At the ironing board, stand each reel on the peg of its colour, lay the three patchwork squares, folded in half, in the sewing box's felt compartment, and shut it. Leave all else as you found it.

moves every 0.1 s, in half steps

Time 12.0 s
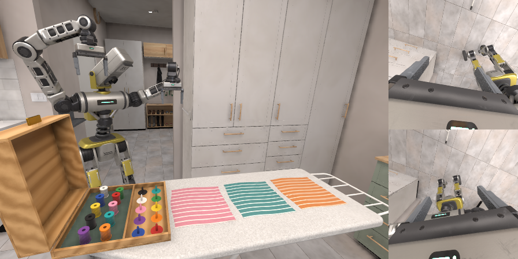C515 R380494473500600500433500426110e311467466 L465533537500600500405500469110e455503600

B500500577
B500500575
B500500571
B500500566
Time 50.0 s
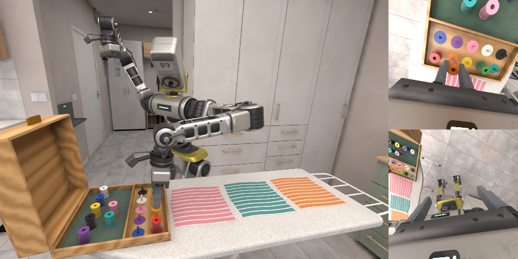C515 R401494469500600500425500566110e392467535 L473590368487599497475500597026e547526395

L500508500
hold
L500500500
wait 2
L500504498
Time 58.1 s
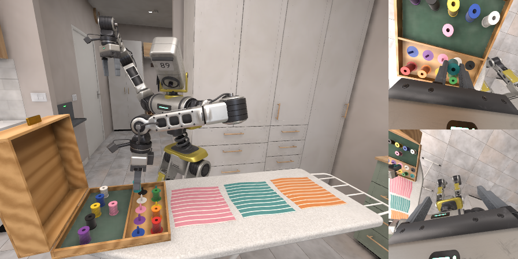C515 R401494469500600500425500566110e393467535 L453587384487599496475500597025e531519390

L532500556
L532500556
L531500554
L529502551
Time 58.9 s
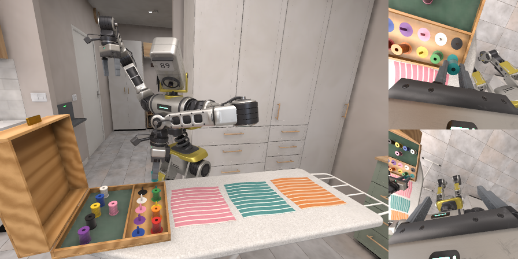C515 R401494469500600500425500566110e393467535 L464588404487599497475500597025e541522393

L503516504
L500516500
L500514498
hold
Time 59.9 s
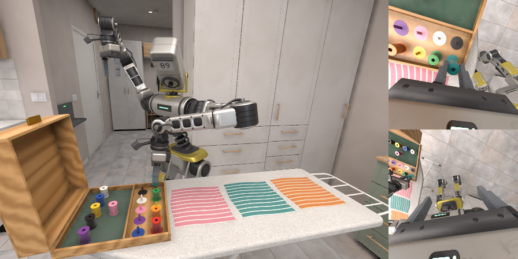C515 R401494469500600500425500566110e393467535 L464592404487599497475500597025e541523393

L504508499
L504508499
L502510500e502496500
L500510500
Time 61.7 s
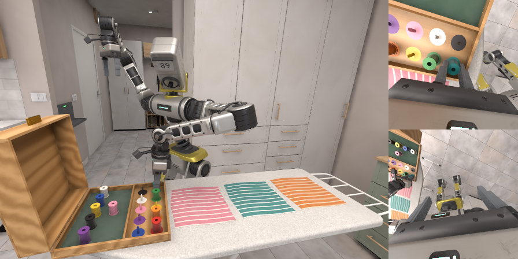C515 R401494469500600500425500566110e393467535 L464600404487599497475500597025e539525392

L500502500500500502509
hold
hold
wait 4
L500482500
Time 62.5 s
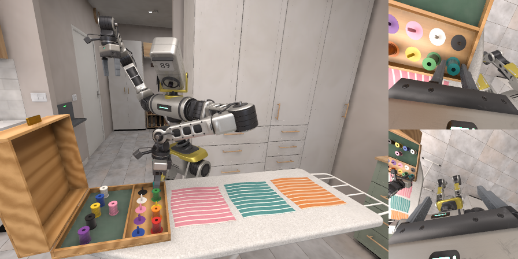C515 R401494469500600500425500566110e393467535 L464601404486599497475500597034e540525392

L498466500
L492464499
L483470496
L467478492
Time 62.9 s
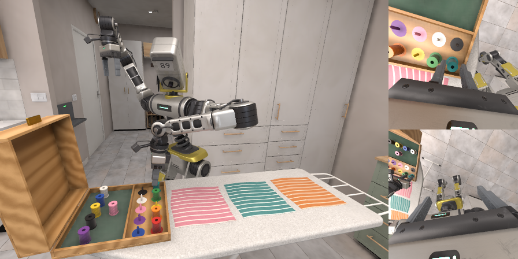C515 R402494469500600500425500566110e393467535 L463594404486599497475500597034e539523392

L452486490
L440494488e433476485
L433500485e425482486
L429500483e426486490
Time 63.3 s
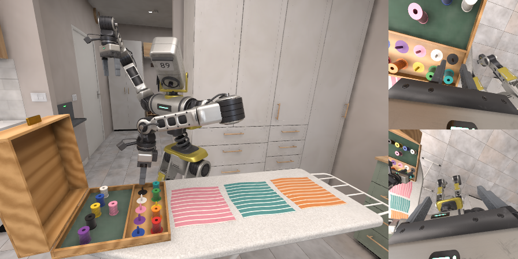C515 R401494469500600500425500566110e393467535 L450592401486599497475500597034e526519389

L429500485500500500500e428496491
L431500485e431498495
L431500485
L431500483
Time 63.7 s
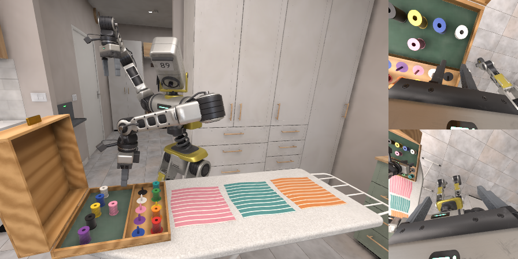C515 R401494469500600500425500566110e393467535 L435592397487599497475500597034e511518387

L431500485
L438504486
L448508489
L462514491
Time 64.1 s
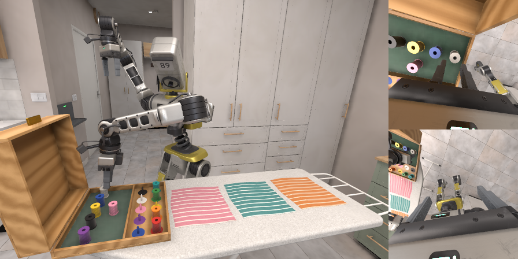C515 R401494469500600500425500566110e393467535 L421593394487599497475500597034e498520388

L477520495
L490524497
L498524498
L502524500e494504501
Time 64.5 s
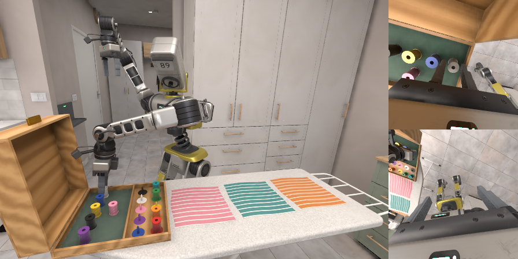C515 R401494469500600500425500566110e393467535 L418597393486599497475500597034e494523389

L502520500
L498510500
L500504500
hold
hold
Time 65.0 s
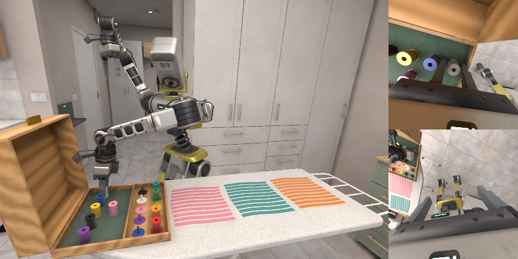C515 R401494469500600500425500566110e393467535 L418600393486599497475500597034e494523389

L500500500500500498486
hold
hold
hold
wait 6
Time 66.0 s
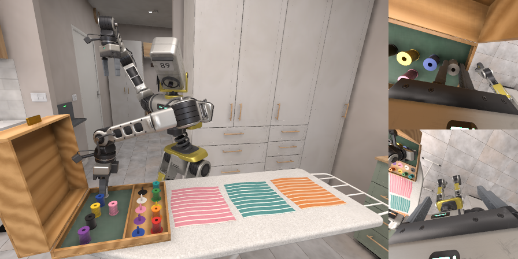C515 R401494469500600500425500566110e393467535 L418600393487599497475500597025e493523389

L500482500
L500464500
L500458500
L502460500
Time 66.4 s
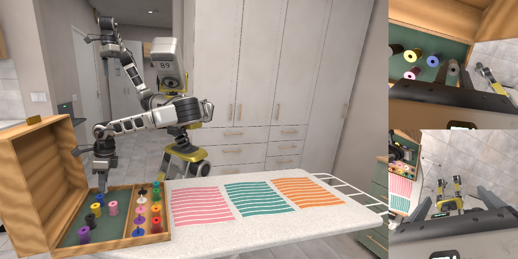C515 R401494469500600500425500566110e393467535 L418594393487599497475500597025e494521389

L508462499
L516468498
L530478496
L544488494
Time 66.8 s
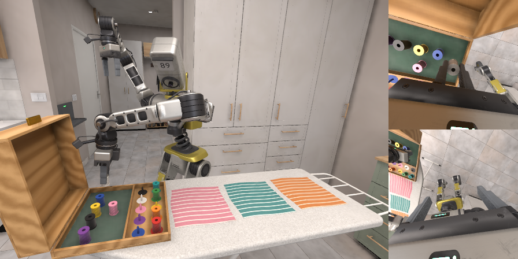C515 R401494469500600500425500566110e393467535 L422587393487599497475500597025e499518389

L556494493e558492494
L563498492500502502500e564496496
L565502491e568502497
L565502491e567502501
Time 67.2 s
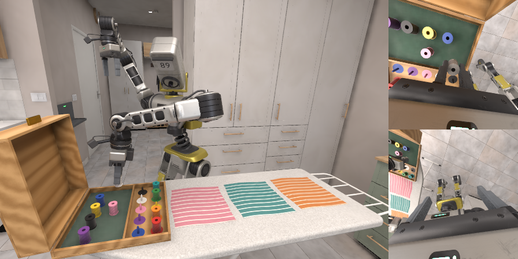C515 R401494469500600500425500566110e392467535 L433587391486599497476500597025e513517388

L565500491
L563500492
L557502492
L550504493
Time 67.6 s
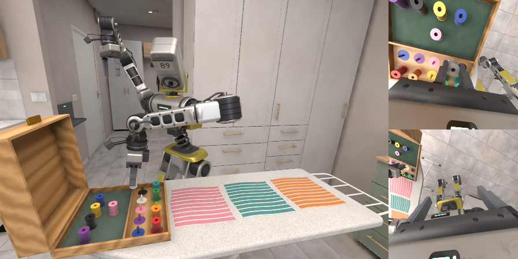C515 R402494469500600500425500566110e393467535 L449587389486599497476500597025e527519389

L536508495
L522510497
L510514499
L502514500
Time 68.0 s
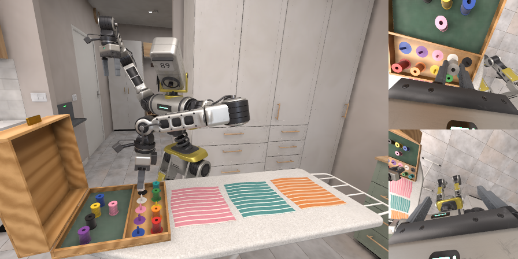C515 R401494469500600500425500566110e393467535 L454589389486599497476500597025e533521390

L500516500
L500514500
L500508500
hold
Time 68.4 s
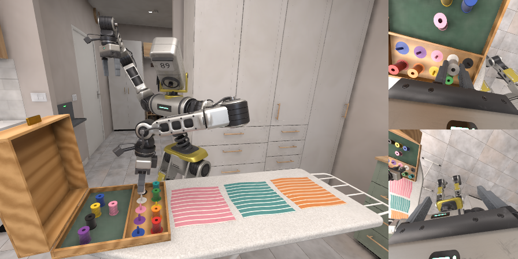C515 R401494469500600500425500566110e393467535 L454592389486599497476500597025e532522390

hold
hold
L498504500
L498508500
L500508500
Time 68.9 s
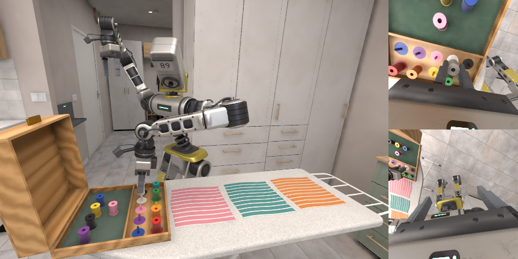C515 R401494469500600500425500566110e393467535 L454593389486599497476500597025e532522390

L500508502500498500500
L500510502
L500510500
L500510500
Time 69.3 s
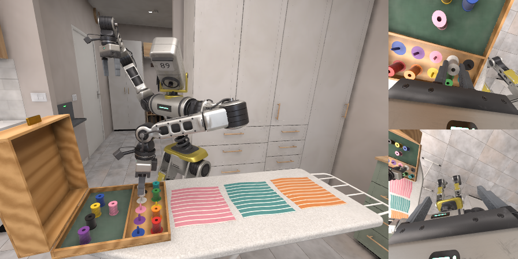C515 R401494469500600500425500566110e393467535 L454595389486599497475500597025e532523390

L500512500
L500512500
L500512500
L500512500
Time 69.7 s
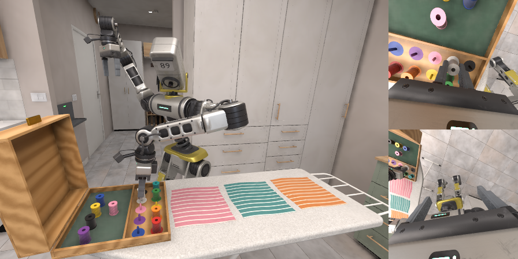C515 R401494469500600500425500566110e393467535 L454597389486599497475500597025e531524389

L500510500
L500510500
L500512500e494498499
L500512500
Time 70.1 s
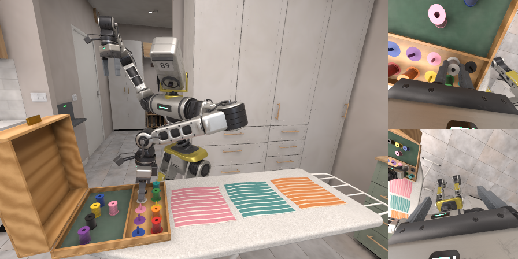C515 R401494469500600500425500566110e393467535 L454600389486599497475500597025e531524389

L500508500
hold
hold
L500500500
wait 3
L500500500500500500510
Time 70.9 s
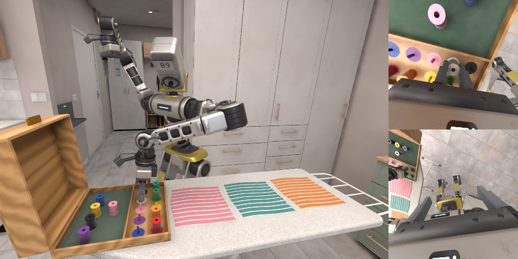C515 R401494469500600500425500566110e392467535 L454600389486599497475500597025e530524389

L500500500500500500509
hold
hold
hold
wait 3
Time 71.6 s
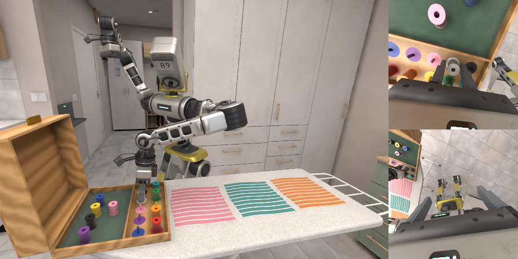C515 R401494469500600500425500566110e392467535 L454600389486599497475500597034e530524389

L500486500
L500470500
L494466499
L486470498
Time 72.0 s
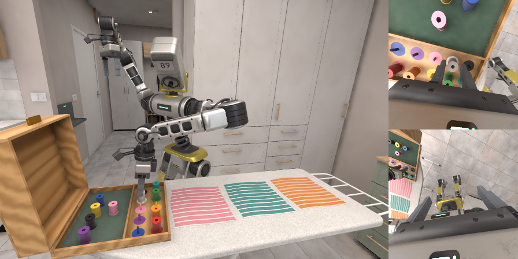C515 R402494469500600500425500566110e392467535 L453595389486599497475500597034e531523389

L471480494
L459488491
L448494489
L442498488
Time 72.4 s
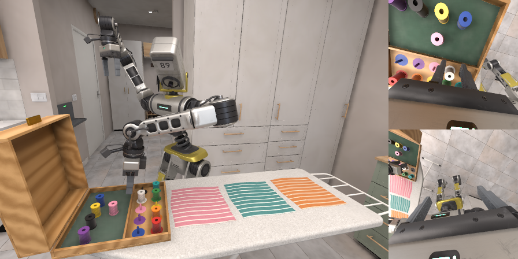C515 R401494469500600500425500566110e392467535 L444592387486599497475500597034e523521388

L440500486e441490496
L440500486
L440500486
L442500488500502500500
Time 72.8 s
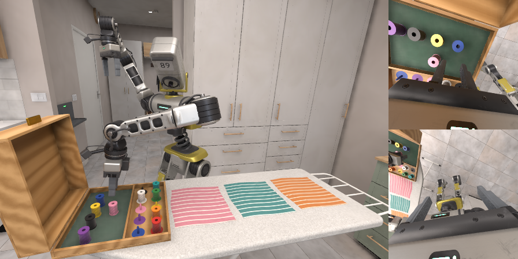C515 R401494469500600500425500566110e393467535 L430592383486599497475500597034e509520387

L446504487
L454508490
L469514494
L481518494
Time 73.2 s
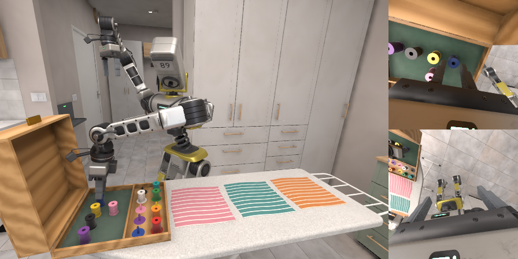C515 R401494469500600500425500566110e393467535 L422594382487599497476500597034e499522388

L492524497
L498526498
L500524500
L500520500
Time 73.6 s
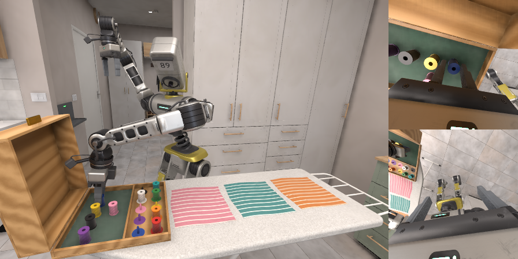C515 R401494469500600500425500566110e393467535 L421599381486599497476500597034e498525388

L500512500
hold
hold
hold
L500500500500500500486
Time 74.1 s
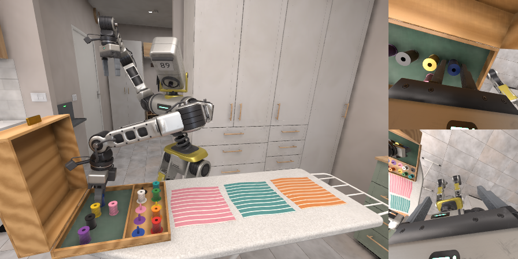C515 R401494469500600500425500566110e392467535 L421601381486599497476500597034e497526388

hold
hold
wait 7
L500486500
L500472500e502480502
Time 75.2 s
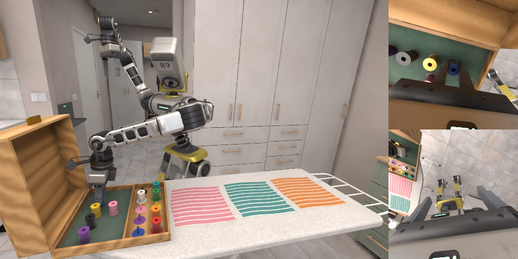C515 R401494469500600500425500566110e393467535 L421600381486599497476500597025e497525388

L500466500
L500468500
L500468500
L500468500
